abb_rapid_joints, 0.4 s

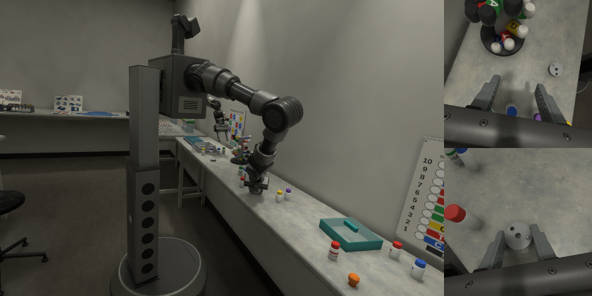R joints 43 74 -116 112 18 -11 -128, 338 -366 18, 50 44 -74, 66 -75 1, 41. L joints 80 42 -103 82 -50 22 -144, 550 240 135, -6 -54 -84, -99 11 -1, 58. Torso joints 843. Base. Camera -413 -1085 467, 57 79 -24, 82 -56 9
T_ROB_R: MoveAbsJ [42.9,74.0,-116.3,112.3,18.4,-10.9,-127.9], vmax, fine, tool0;
T_ROB_R: g_MoveTo 40.7;
T_ROB_L: MoveAbsJ [79.9,42.4,-103.0,82.3,-50.3,22.0,-143.6], vmax, fine, tool0;
T_ROB_L: g_MoveTo 57.5;
Set_torso [842.7];
Set_base [0.0,0.0,0.0];

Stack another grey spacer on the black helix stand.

T_ROB_R: MoveAbsJ [47.4,76.0,-113.8,119.9,11.9,-16.9,-125.8], vmax, fine, tool0;
T_ROB_R: g_MoveTo 34.8;
T_ROB_L: MoveAbsJ [79.8,42.3,-103.1,82.1,-50.3,22.1,-143.7], vmax, fine, tool0;
